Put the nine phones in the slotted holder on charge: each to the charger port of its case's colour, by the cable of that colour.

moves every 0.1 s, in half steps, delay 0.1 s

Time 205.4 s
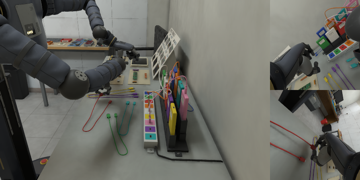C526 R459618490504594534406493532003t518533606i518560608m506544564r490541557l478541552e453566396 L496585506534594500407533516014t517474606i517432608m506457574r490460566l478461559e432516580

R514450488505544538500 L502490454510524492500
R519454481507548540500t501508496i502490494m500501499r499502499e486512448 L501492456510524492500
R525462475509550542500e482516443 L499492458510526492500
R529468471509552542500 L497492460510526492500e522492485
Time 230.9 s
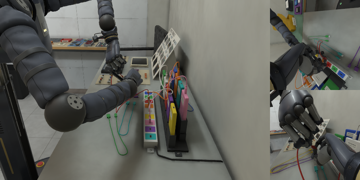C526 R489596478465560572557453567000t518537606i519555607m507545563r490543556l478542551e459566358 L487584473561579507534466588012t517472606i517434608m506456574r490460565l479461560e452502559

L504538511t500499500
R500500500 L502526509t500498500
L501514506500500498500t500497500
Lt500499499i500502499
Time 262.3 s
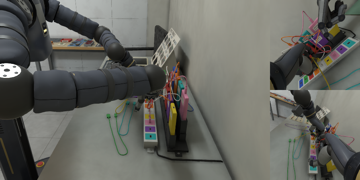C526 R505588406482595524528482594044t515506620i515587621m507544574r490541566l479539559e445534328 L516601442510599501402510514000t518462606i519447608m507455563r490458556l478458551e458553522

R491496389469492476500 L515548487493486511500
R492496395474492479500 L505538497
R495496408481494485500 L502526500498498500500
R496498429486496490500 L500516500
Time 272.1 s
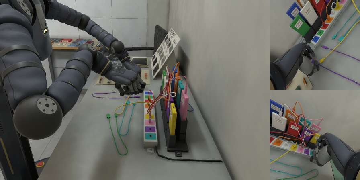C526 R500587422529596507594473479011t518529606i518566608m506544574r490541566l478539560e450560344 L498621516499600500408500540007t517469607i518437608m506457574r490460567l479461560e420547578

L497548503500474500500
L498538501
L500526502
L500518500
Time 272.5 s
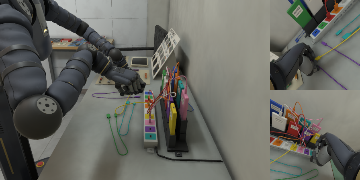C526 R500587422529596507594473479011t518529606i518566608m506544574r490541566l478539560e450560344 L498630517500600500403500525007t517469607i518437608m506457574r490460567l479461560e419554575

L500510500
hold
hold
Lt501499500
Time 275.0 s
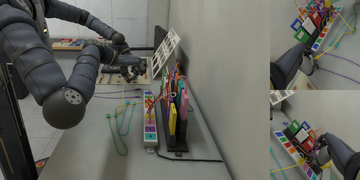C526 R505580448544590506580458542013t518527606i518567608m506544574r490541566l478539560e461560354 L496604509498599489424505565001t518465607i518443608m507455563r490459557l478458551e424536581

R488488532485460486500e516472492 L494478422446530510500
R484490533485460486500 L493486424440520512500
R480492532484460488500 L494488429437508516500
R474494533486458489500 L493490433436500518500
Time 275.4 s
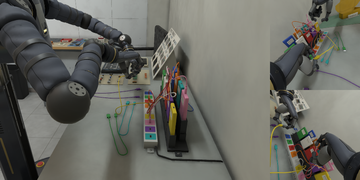C526 R502577455550586509560458568013t518527606i518567608m506544574r490541566l478539560e465555353 L495599492485587454437528572001t518465607i518443608m507455563r490457556l478458551e425549575

R466498529486458489500 L493492435436492520500
R461502528484460488500 L491494434439486523500
R456506520486466489500 L492496438445484522500
R456508514490474491500 L492496445454486520500e465578440
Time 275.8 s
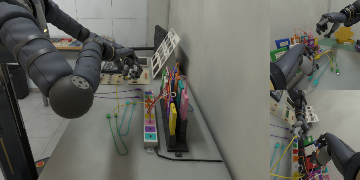C526 R495577461554583515533463587013t518527606i518567608m506544574r490541566l478539560e467552352 L493597476479556420427546551001t518465607i518443608m507455563r490457556l478458551e420567565

R467508511493480494500 L494496455468488515500e467564447
R481508512497486497500 L494496466479492511500e476542461
R492506508499492498500 L496498481e488520481
L499500494496498501500
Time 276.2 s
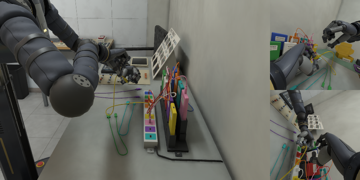C526 R489579464555581519520465592013t518527606i518567608m506544574r490541566l478539560e467552352 L492595467480535408419547535001t518465607i518443608m507455563r490457556l478458551e414577556

hold
hold
hold
hold
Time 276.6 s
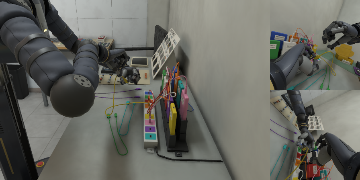C526 R489579464556581519519465592013t518527606i518567608m506544574r490541566l478539560e467552352 L492595467481534408419548534001t518465607i518443608m507455563r490457556l478458551e414577556

hold
hold
hold
hold
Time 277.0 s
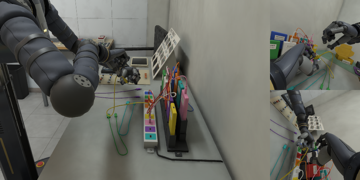C526 R489579464556581519519465592013t518527606i518567608m506544574r490541566l478539560e467552352 L492595467481534408419548534001t518465607i518443608m507455563r490457556l478458551e414577556

hold
hold
hold
hold
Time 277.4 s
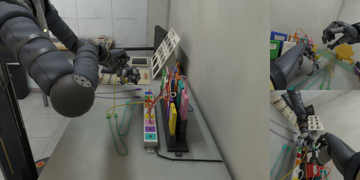C526 R489579464556581519519465592013t518527606i518567608m506544574r490541566l478539560e467552352 L492595467481534408419548534001t518465607i518443608m507455563r490457556l478458551e414577556

R502502500t500501500i500499500
R509512506500504502500t500505500i500495500
R513526513501506504500
R510538517501506504500
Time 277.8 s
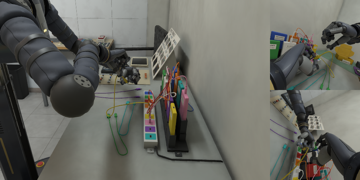C526 R490581465555582518521466592009t518529606i518564608m506544574r490541566l478539560e467554354 L492595467481534408419548534001t518465607i518443608m507455563r490457556l478458551e414577556

R503546515501506502500t500502500e495528519
R495540511t499499500e492524515
R492526506500502500500t500502499i501494498m500500499r500500499l500500499
R493514503t500501500i500499500m500499500r500499500l501500500
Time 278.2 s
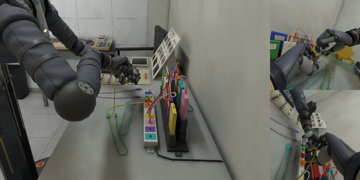C526 R491589468554582517525465591006t517531606i518562608m506544574r490541566l478539560e465559357 L492595467481534408419548534001t518465607i518443608m507455563r490457556l478458551e414577556

Rt501504498i501496498m500500499r500500499l501500499
Rt500500501i500502501m500500501r500500501l501500500
hold
Rt500502501i500497501l500500501
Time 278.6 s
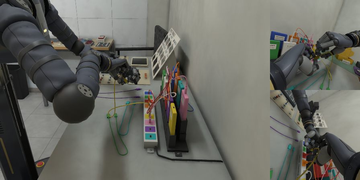C526 R490590468554582516525466591002t518534606i519559607m506543574r490540566l479539559e465559357 L492595467481534408419548534001t518465607i518443608m507455563r490457556l478458551e414577556

R502500500t500504500
Rt500505500i500495500
R502502500i501495500
Rt500497500i501495500
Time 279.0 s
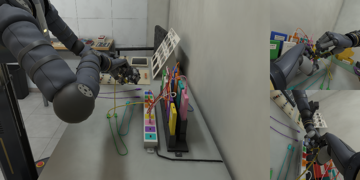C526 R490590468554582516525466591000t518537607i519556608m506543574r490540566l479539560e465559357 L492595467481534408419548534001t518465607i518443608m507455563r490457556l478458551e414577556

Rt500503497i501495497m500500499r500500499l500500499
Rt502514491i503487490m500500497r500500497l500500497
Rt503523485i504480484
Rt503524484i505479483m500500497r500500497l501500497
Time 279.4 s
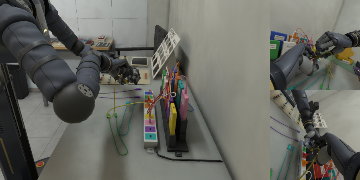C526 R490590468554582517525465591000t518537605i519553607m507544572r490540564l479539558e465559357 L492595467481534408419548534001t518465607i518443608m507455563r490457556l478458551e414577556

Rm500500497r500500497l501501497
Rm500500497
Rt503521485i505479484m500500497r500500497l500500498
Rt504523483i506478482m500500497r500500497l500500498
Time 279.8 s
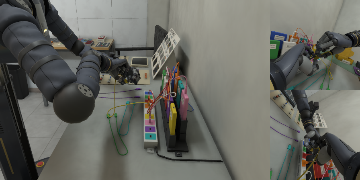C526 R490590468554582517525465590000t518538606i519553608m507544569r491540561l479540555e465559357 L492595467481534408419548534001t518465607i518443608m507455563r490457556l478458551e414577556

Rt504524483i506477482m500500497l500500498
Rm500500497r499501497l500501498
Rm500500497
Lt501487493i503512493
Rt504524482i506477480m500501498r500501499l500501499 Lt500497499i500503499
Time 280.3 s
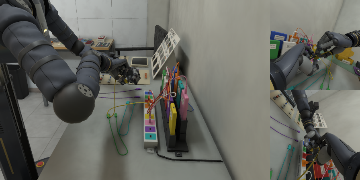C526 R490590468554582517525465591000t517538606i519554609m507544564r490541557l479541552e465559357 L492595467481534408419548534001t518465607i519443609m507455563r490457556l478458551e414577556

L498496501t500502500i498499500e496504499
L499496504t501503500i495497500e493506496
R503498495t504522485i505479483r500501499 L505498514t501504500i499496500e495504497
R513492478t504519487i505480485l500500499 L511498531t500505500i498493500m500500501r500500501l500500501
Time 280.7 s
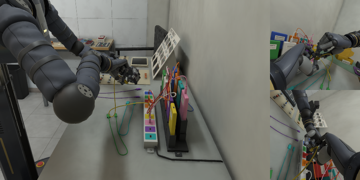C526 R490591468554582516525466591000t517539606i519553608m507545563r490542556l478542551e465559357 L492595468481534408419548534004t517467607i519441609m507455563r490457556l478458551e413578555

R529484455502502500500t503516490i504484489m500501499r500501499l500501499 L517498549t499513500i498486499m500501506r500502504l501502503
R548476435501506504500t502510495i502490494r500501499 L523494561t498518504i497480503m500502507r500501503l501503504
R561470424502516509500t503513492i503488491 L523492567502500499500t497517511i497478512m500501507r500502506l500501504
R559470426503526513500t504516490i504485489l500499500 L518490562510498492500t497514512i498486512m500500506l500500502
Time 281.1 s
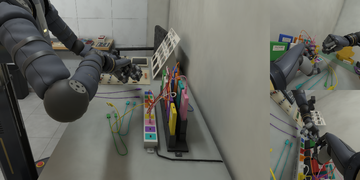C526 R498587457553583515529466589000t517542605i520549607m507546562r490543555l478543550e462549346 L496594479481534408419548534028t516483610i516423611m507457569r490459559l479461554e414576558

R533482454504520511500t503514492i503488491m500499501l500499501 L510492537r500500504l500500502
R510494486501508504500t503516490i503487489m500499502r500500501l501499501 L502496511503500497500t498503503r500500502l500500502
Rt504517489i504485488r500500502 Lt500501501r500500502
Rr500500501 Lt502500500r500500502l500500502
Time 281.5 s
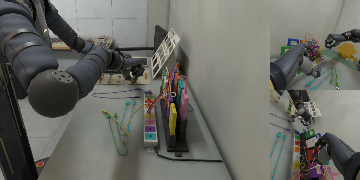C526 R504584449549586511540466585000t516542605i520550607m507545563r490543556l478542551e461546343 L498593485483539409421549536044t513493620i515413621m507457574r490460564l478460557e414574560

R500500500t503513491i503489490m500501498r499501498l500501498 L500500500
Rt503509494i503493494 Ll501500501
Rt502506496i502495496m500501497
Rt502501498i502499498m500501497r500501498l500501498
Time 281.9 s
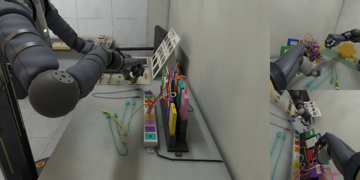C526 R504584449550586511540466585000t516542605i519550607m507546561r490544555l478542549e461546343 L498593485483539409421549536044t515493620i515413621m507457574r490460566l479461559e414574560

R503498488499502504500t502499499i501501499m500500499r500500499l500500499 L496496509504498501500t500495494i501508487
R507496469500504510500t501492502i497508501m500499505r500498504l501498502 L488488526510498500500t501488486i502512486
R509492447499508520500t500485502i497516502m500498509r500498507l502496509 L479480546521494499500t501489488i502510490
R505492427497512530500t499484501i497517501m500498509r500498509l501497510 L473472561533490500500t501491493i501509497
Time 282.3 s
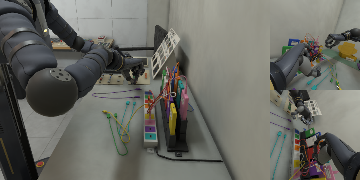C526 R505584445545589509544469584000t517537605i521555607m507545563r490542556l478541550e459540339 L496591489484543411420547537029t516484611i516424609m507457574r490460566l479460559e411570566

R493496416495514538500t500490500m499500506 L469468569543488500500t501494498i501505500
R480504409494518544500i498504500m499500506r500500502 L468468573549488501500t500497499i500505499
R476510410496518544500r500500502l500500502 L469472571551486500500i500503500e466388574
R482514418497514538500t500501500i499499500r500500502 L469476569553486500500t500499500e467390562
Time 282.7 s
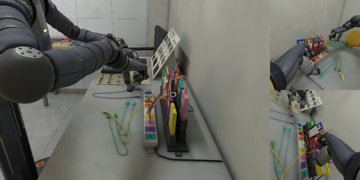C526 R502584427519598503560486579017t517524606i518570608m506544572r490541563l478539559e450527329 L490586504492570429416534543019t517477606i517431608m507457574r490460566l479460559e402550583

R491514434497510528500m500500501 L467484568555486501500t500497500
R495512452497508520500r500499501 L467492568555486501500t500499500i500502499
R497508470r500499501 L469498571553486500500t500494498i501507497m500500498r500500498l500500499
R499504487499502504500i500499500 L468504573553486500500t500499499i500502499m500500501r500501500l500501500
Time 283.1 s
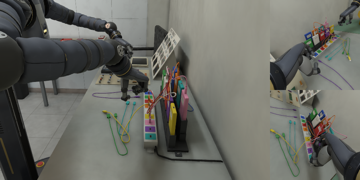C526 R499587413501600500567499575016t517525606i517569608m506544574r490540565l478539560e444522326 L483584520498592461412517544016t516475606i517433607m507457574r490460566l479460559e395533591

Rt500501501 L471508571549486499500t501494499i501504499m500500499r500500498l500500499
L474510568541488499500t500501501i499496502m500500501r500500501l500500501
Rt500501500 L476510556531492501500
L482508543520496501500
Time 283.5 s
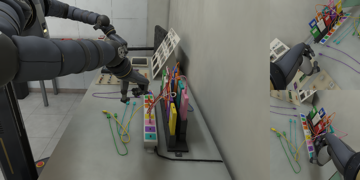C526 R499587413500600500567500574015t517526607i517568608m506544574r490540566l478539560e444522326 L477586536500600492408503538011t517472606i518435607m507457573r490460565l479461559e388527592

L490504526512498501500
L495502511
hold
hold
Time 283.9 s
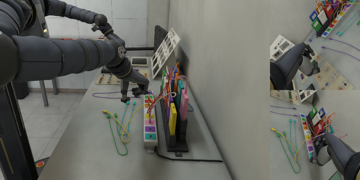C526 R499587413500600500567500574014t517527606i517568608m506544574r490540566l478539560e444522326 L475587541500600500407500537014t517474606i517433608m507457574r490460566l479461559e386526593

B500500499
B500500490
B500500473
R498500498 L502500498 B500500455
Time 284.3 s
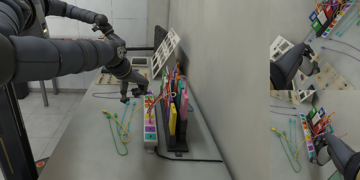C526 R497587409500600500569500572014t517527606i517568608m506544574r490540566l478539560e440522324 L478587538500600500408500540014t517474606i517433608m507457574r490460566l479461559e391526592

B500500442
R499500496 L501498494 B500500437
B500500438
B500500447
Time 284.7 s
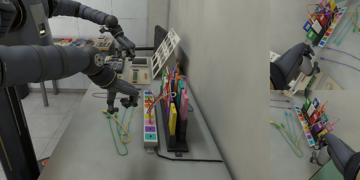C526 R488587389500600500581500559014t517527606i517568608m506544574r490540566l478539560e416522316 L492587519500600500417500556014t517474606i517433608m507457574r490460566l479461559e416526589

L500500502 B500500461
B500500479
R502500502 L500500504
R502500504
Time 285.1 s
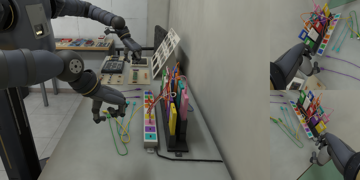C526 R483587381500600500585500552014t517527606i517568608m506544574r490540566l478539560e406522313 L497587510500600500422500562014t517474606i517433608m507457574r490460566l479461559e426526586

hold
hold
L498500500
hold
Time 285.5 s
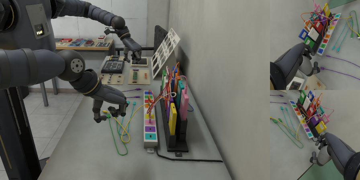C526 R483587382500600500585500553014t517527606i517568608m506544574r490540566l478539560e406522313 L497587511500600500421500562014t517474606i517433608m507457574r490460566l479461559e426526586

hold
R500500502500498500500i500499500
R497500514500488500500t501504500i501495500
R493498528500476500500
R490498543500462500500t500504500i500496500
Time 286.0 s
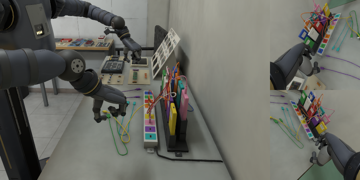C526 R483587384500600500582500557011t517528606i518565608m506544574r490540566l478539560e408523314 L497587511500600500421500562014t517474606i517433608m507457574r490460566l479461559e425526586

R489498551500450500500t500500499i500497498l501500499
R487500553500440500500t500507496i501491495m500500498r500500498l501500498
R487500553500436500500t500499500i500498500m500500501r500500501l501500500
R489498551500434500500t501505498i501494498m500500499r500500499l500500499
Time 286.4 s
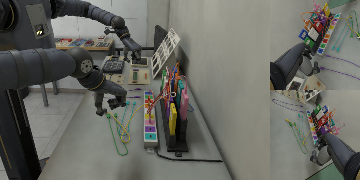C526 R480587394500600500555500584003t518533604i519559605m506544573r490540565l479539559e416528316 L497587511500600500421500562014t517474606i517433608m507457574r490460566l479461559e426526586

R489498549500434500500t500498502i499504502m500500501r500500501l500500501
R488500547500434500500m500500501
R488500545500434500500
R490498545500434500500e568520536
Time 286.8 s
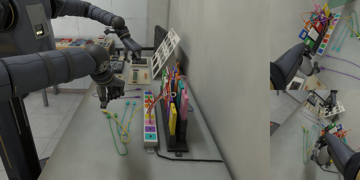C526 R478587404500600500509500600005t518532606i518561607m506543574r490540566l479539560e429534321 L497587511500600500421500562014t517474606i517433608m507457574r490460566l479461559e426526586

R490500545500434500500e570518542
R490502545500434500500e569522546
R488504543500434500500e569520552
R490506543500434500500e567518557
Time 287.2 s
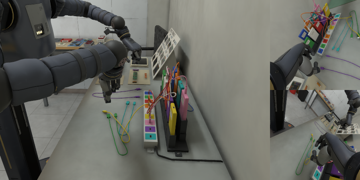C526 R475587414500600500461500592006t518532606i518562607m506543574r490540566l479539560e443538331 L497587511500600500421500562014t517474606i517433608m507457574r490460566l479461559e426526586

R490506545500434500500e567516565
R488508545500434500500e564514569
R490510545500434500500e560512571
R490514545500436500500e556510575
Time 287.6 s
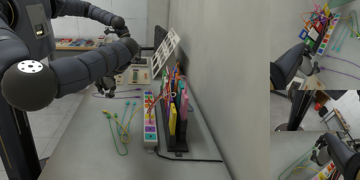C526 R473588423500600500422500563006t518532606i518562607m506543574r490540566l479539560e457541345 L497587511500600500421500562014t517474606i517433608m507457574r490460566l479461559e426526586

R488516545498436500500
R488518545498434500500
R488520547500434500500
R489522551500436500500
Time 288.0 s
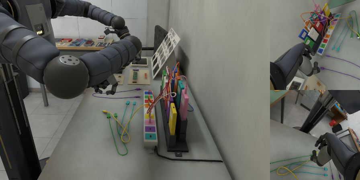C526 R471592433500600500402500519006t518532606i518562607m506543574r490540566l479539560e467543363 L497587511500600500421500562014t517474606i517433608m507457574r490460566l479461559e426526586

R487524553500436500500e537490590
R487526555500434500500e537476596
R485528559500436500500e531472600
R483536565500438500500e522480609
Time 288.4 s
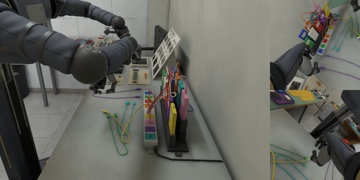C526 R468597444500600500404500472006t518532606i518562607m506543574r490540566l479539560e474540383 L497587511500600500421500562014t517474606i517433608m507457574r490460566l479461559e426526586

R483546567500440500500
R485554559502452500500e489536591
R489558549502468500500e473560565
R492554530
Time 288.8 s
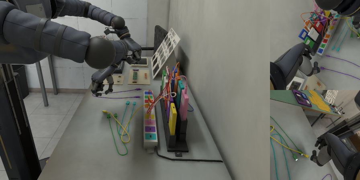C526 R465608457499600500422499437006t518532606i518562607m506543574r490540566l479539560e473546403 L497587511500600500421500562014t517474606i517433608m507457574r490460566l479461559e426526586

R495546516500496498500
R498532508
R498518504e490518505
R498506502
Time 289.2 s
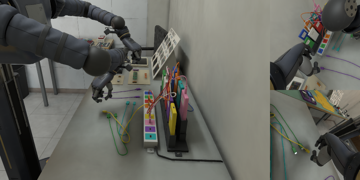C526 R464616461500600499425500434006t518532606i518562607m506543574r490540566l479539560e470550407 L497587511500600500421500562014t517474606i517433608m507457574r490460566l479461559e426526586

hold
R500500500
hold
R500502500
R498514500
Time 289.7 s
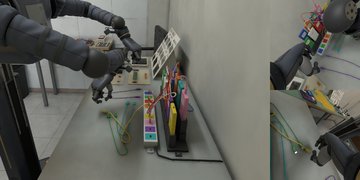C526 R464617461500600500425500434006t518532606i518562607m506543574r490540566l479539560e469551407 L497587511500600500421500562014t517474606i517433608m507457574r490460566l479461559e426526586

R498530500
R498546500e478536503
R498552500502500500500e476542503
R498548498
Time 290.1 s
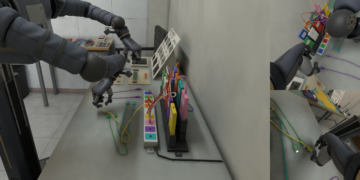C526 R464626462500600500425500434006t518532606i518562607m506543574r490540566l479539560e466557408 L497587511500600500421500562014t517474606i517433608m507457574r490460566l479461559e426526586

R500536498
R500526500
R500516500
hold
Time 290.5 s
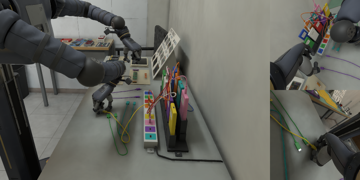C526 R464631461500600500425500434006t518532606i518562607m506543574r490540566l479539560e464560409 L497587511500600500421500562014t517474606i517433608m507457574r490460566l479461559e426526586

hold
R500504500t500505500i500496501
hold
hold
Rt500499500i500501500
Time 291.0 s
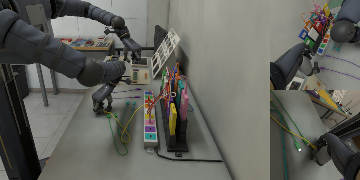C526 R464631461500600500425500434001t518535606i518560607m506543574r490540566l479539560e464560409 L496587511500600500421500562014t517474606i517433608m507457574r490460566l479461559e426526586

Rt500504497i501495497m500500499r500500499l500500499
Rt501510494i502488494m500500497r500500497l500500497
Rt502515491i503484492l501500497
Rm500500497r500500497
